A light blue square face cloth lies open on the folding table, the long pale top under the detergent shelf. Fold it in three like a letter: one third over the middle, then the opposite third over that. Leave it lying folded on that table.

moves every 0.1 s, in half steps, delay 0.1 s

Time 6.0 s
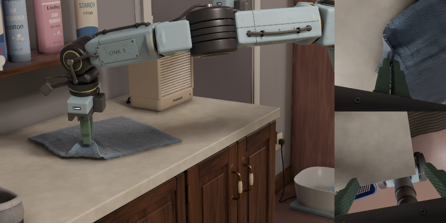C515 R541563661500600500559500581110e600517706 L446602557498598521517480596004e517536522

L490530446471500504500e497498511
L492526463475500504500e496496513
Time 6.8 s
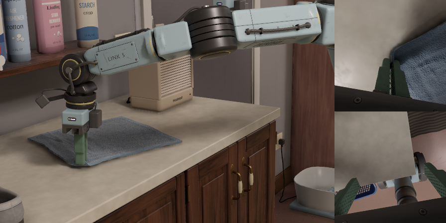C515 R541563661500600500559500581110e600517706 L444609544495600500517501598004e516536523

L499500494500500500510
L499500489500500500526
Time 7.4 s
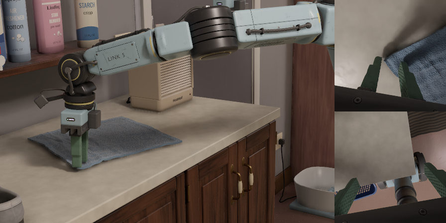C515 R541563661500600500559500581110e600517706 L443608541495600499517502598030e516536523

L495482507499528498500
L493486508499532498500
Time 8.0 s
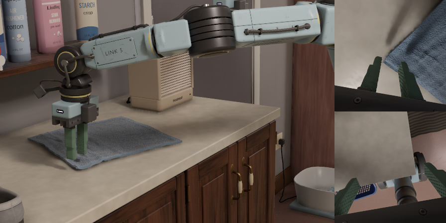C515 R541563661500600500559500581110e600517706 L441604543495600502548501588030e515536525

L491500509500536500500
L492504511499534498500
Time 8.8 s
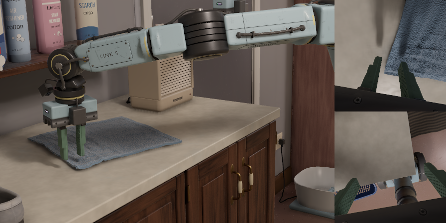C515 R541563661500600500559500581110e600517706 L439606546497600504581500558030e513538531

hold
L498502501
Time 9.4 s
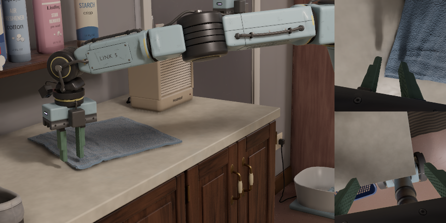C515 R541563661500600500559500581110e600517706 L438607546497600504582500558030e512539532

L498508501
L498510501
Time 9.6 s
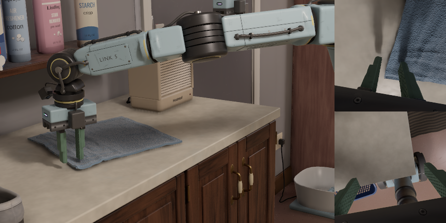C515 R541563661500600500559500581110e600517706 L438608546497600504582500558030e512540533

L498510501
L500510500
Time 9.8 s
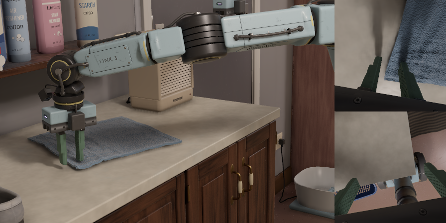C515 R541563661500600500559500581110e600517706 L438609546497600504582500558030e512540534

L500512500
L500512500
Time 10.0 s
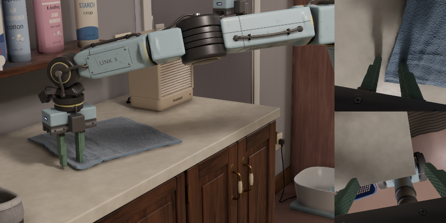C515 R541563661500600500559500581110e600517706 L438610546497600504582500558030e512541534

L501512502
L500500500
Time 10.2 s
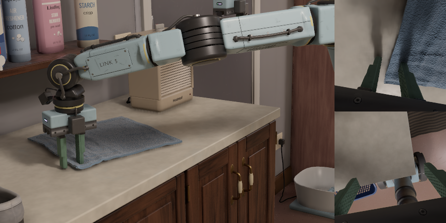C515 R541562661500600500559500581110e600517706 L438611546497600504582500558030e512541534

L500500500500500500503
L498502501500500500503
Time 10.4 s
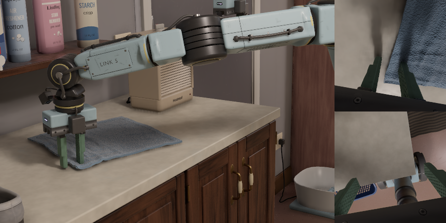C515 R541563661500600500559500581110e600517706 L438611546497600504582500558030e512541534

hold
L500502500
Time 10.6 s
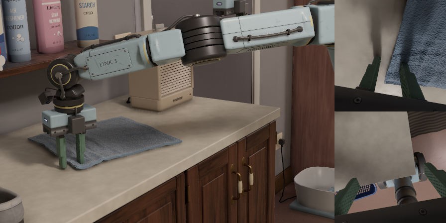C515 R541563661500600500559500581110e600517706 L438611546497600504582500558033e512541534

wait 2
L500504500
L500508500500500500491
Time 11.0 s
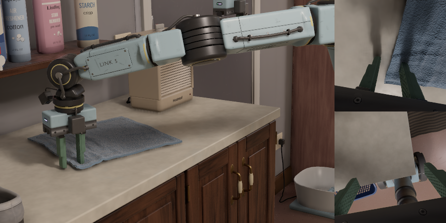C515 R541563661500600500559500581110e600517706 L438611546497600504582500558033e512541534

L503506501
L505506502500500500487
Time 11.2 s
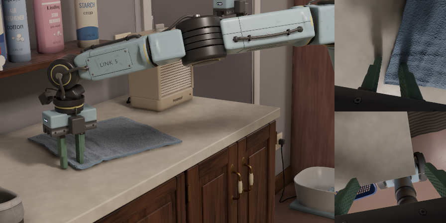C515 R541562661500600500559500581110e600517706 L438611547497600504582500558024e512542535

L506506503
L506506503500500500492
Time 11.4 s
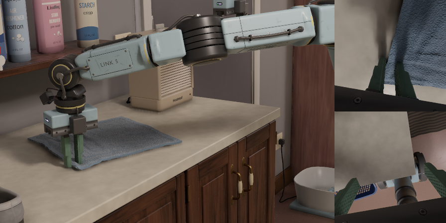C515 R541563661500600500559500581110e600517706 L438611547497600505582500558016e512541534

L507506505
L505508502500500500495
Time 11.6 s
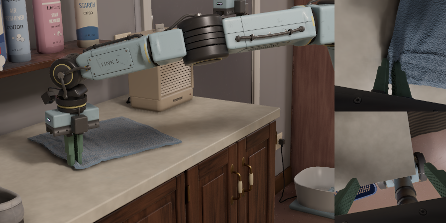C515 R541562661500600500559500581110e600517706 L439611548497600505582500558007e512541532

L506506503
L506506503
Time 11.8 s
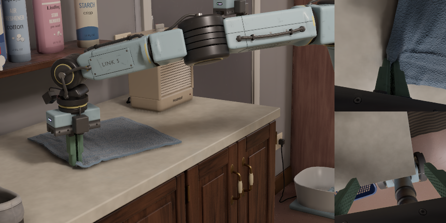C515 R541563661500600500559500581110e600517706 L440611548497600505582500558004e513541531

hold
hold
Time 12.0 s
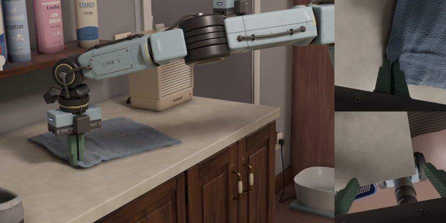C515 R541563661500600500559500581110e600517706 L440611548497600505582500558004e513541530

hold
L501492502495502507500
L503478505489500517500
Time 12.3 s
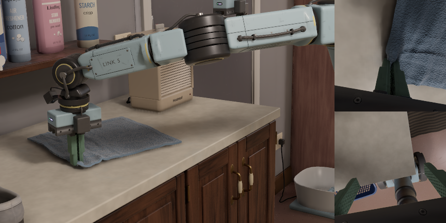C515 R541563661500600500559500581110e600517706 L440611548497600505582500558004e513540530

L507470514485492523500
L516470528487482527500
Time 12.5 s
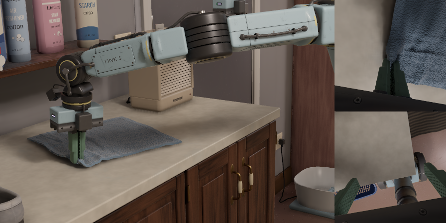C515 R541563661500600500559500581110e600517706 L440609549491600501582507558004e515538526

L527474544488478529500
L538480557490478528500
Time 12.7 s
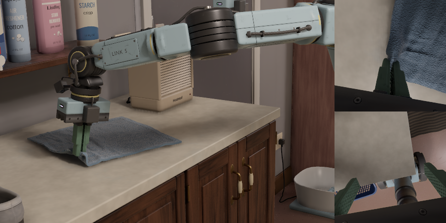C515 R541563661500600500559500581110e600517706 L442606551482598494577518562004e517536522

L549486569491478530500
L555494573492478529500
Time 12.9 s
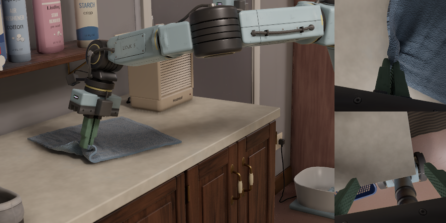C515 R541563661500600500559500581110e600517706 L446604557472595488569529567004e518535519

L560498568496480522500e491492518
L562500556499486512500
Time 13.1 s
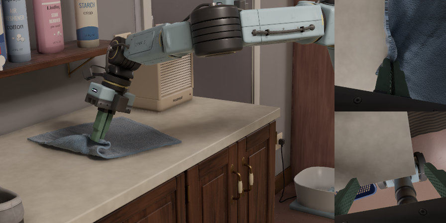C515 R541563661500600500559500581110e600517706 L452603565463591482560538570004e518535519

L566500531503500496500
L569506503505514479500
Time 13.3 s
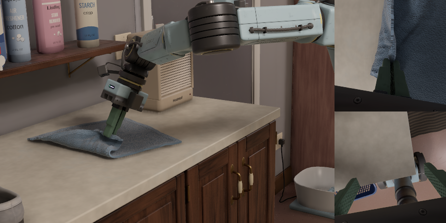C515 R541563661500600500559500581110e600517706 L458603571459589479554542573003e517534521

L562510481508520471500
L549512473509522470500
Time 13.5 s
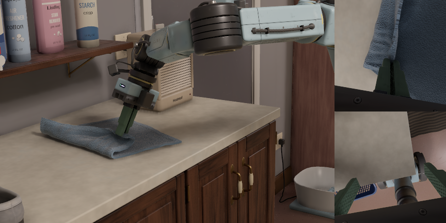C515 R541563661500600500559500581110e600517706 L466603572464592482560537571003e519534518

L529514478510526472500
L513514486510524475500
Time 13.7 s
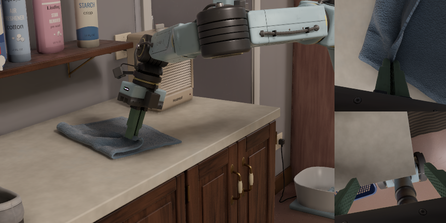C515 R541563661500600500559500581110e600517706 L471604569473595488569528567003e522535513

L503508494505514484500
hold
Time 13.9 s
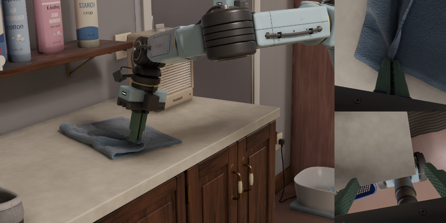C515 R541563661500600500559500581110e600517706 L473606568481598494577519561003e524535511

L500500500
hold
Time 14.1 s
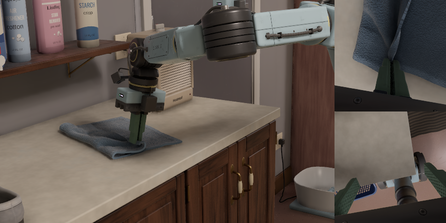C515 R541563661500600500559500581110e600517706 L473606567484599495579516560003e524536511

L498502501
L493500508502502499500
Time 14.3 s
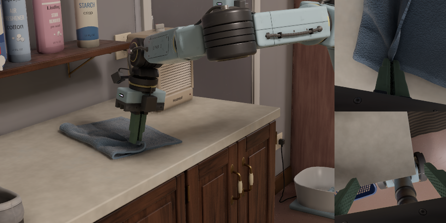C515 R541563661500600500559500581110e600517706 L473606567483599495579516560003e524536511

L490500516502500499511
L497500515500500500500
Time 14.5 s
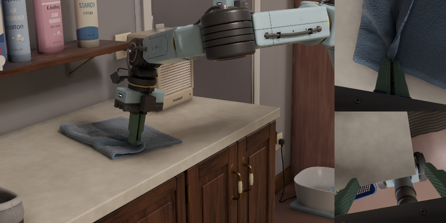C515 R541563661500600500559500581110e600517706 L472606568484599496579516559005e523535511

L506500511500500500518
L511498508
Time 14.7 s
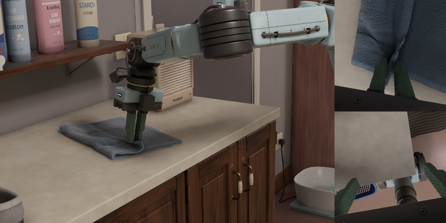C515 R541563661500600500559500581110e600517706 L472606570484599496579516560021e522535513

L514494509
L514482509
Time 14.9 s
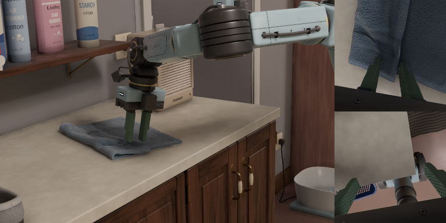C515 R541563661500600500559500581110e600517706 L473606571484599496579516560030e522535513

L514470511
L529466521502502495500
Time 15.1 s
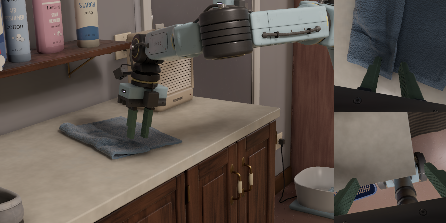C515 R541563661500600500559500581110e600517706 L475603572484599496579516560030e522535512

L545472535506504490500
L561486548507504487500
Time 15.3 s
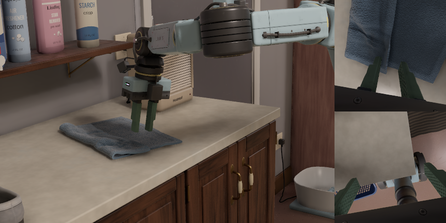C515 R541563661500600500559500581110e600517706 L478600574486599497580513559030e522534512

L567504551507504487500e494492510
L566520549507506487500e489496517
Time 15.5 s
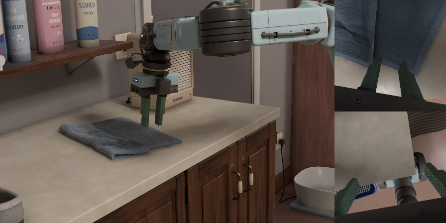C515 R541563661500600500559500581110e600517706 L485599580490600500581508558030e522534513

L555528541508504489500e491504514
L539528527505502493500e494504510
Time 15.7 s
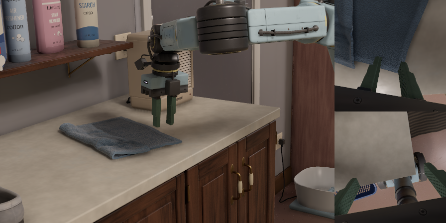C515 R541562661500600500559500581110e600517706 L492601585494600502582503556030e521533515

L523522515503502496500
L511510508
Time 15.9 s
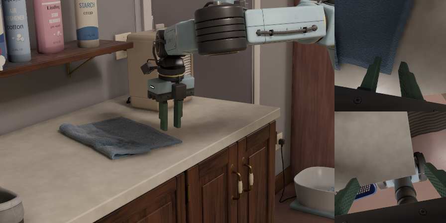C515 R541563661500600500559500581110e600517706 L495604587496600504583501556030e520534516

hold
hold
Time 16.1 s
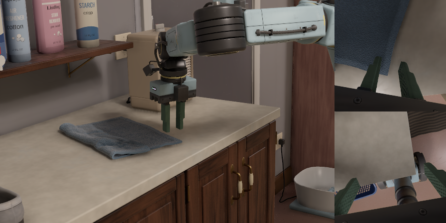C515 R541563661500600500559500581110e600517706 L496605588497600504583500556030e520534516

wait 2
L497510499
L497520499
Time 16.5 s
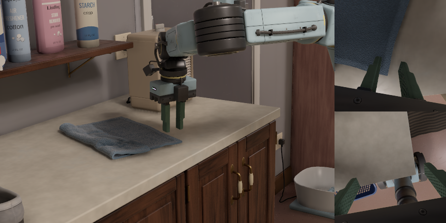C515 R541563661500600500559500581110e600517706 L496605588497600504583500556030e520534516

L497524499
L499522498
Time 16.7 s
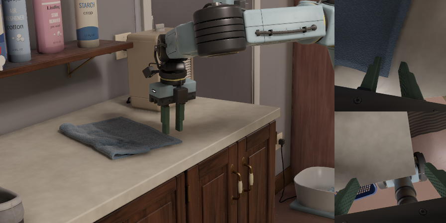C515 R541563661500600500559500581110e600517706 L496607588497600505583500556030e520535517

L500518500
L500512500
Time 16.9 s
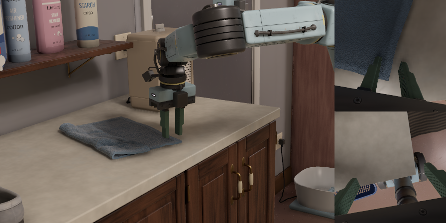C515 R541563661500600500559500581110e600517706 L496610588497600504583500556030e519535517

L500508500
hold
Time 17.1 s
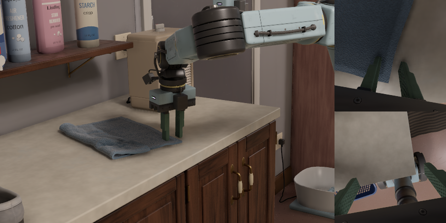C515 R541563661500600500559500581110e600517706 L496611588497600504583500556030e519536517

hold
L500502500500500500494
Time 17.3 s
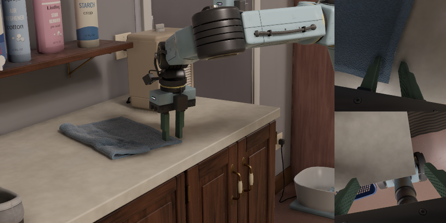C515 R541563661500600500559500581110e600517706 L496611588497600504583500556030e519536517

L496504497
L495504494499500498488
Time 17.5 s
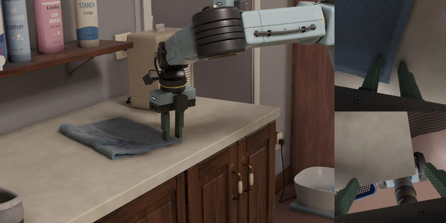C515 R541563661500600500559500581110e600517706 L495611588496600504583501556024e519536517

L495504494
L495504494500500500492
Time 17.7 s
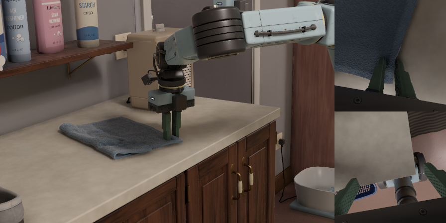C515 R541563661500600500559500581110e600517706 L495611587497600504583500556016e519536517

L492506493
L493506495500500500495
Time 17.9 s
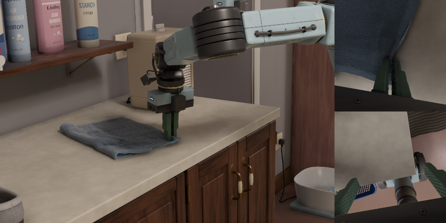C515 R541563661500600500559500581110e600517706 L494611587496600504583501556007e519536517

L493506495
L495506494
